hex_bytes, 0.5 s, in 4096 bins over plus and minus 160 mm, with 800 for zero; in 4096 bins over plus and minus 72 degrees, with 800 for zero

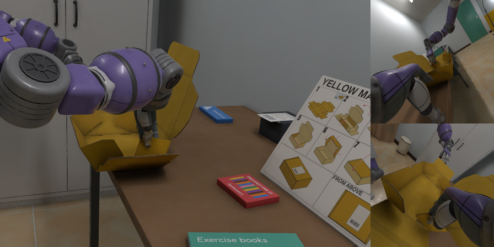R -68 341 898, 12 99 5, -39 0 92, 0, tips 15 39 124, 21 50 126, 3 51 123, -13 51 121. L -301 338 1236, 29 89 -35, -57 46 68, 85, tips 15 4 124, 21 -95 127, 4 -98 125, -13 -98 122. Base. Camera 1172, 3 31 95, 100 -8 0

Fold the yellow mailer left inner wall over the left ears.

83780782A80A79181AFFF8008008008008008008008008008008008007EC3837F860885D95780E80E6687F77FD8B382B80088B8018018337FF800800800
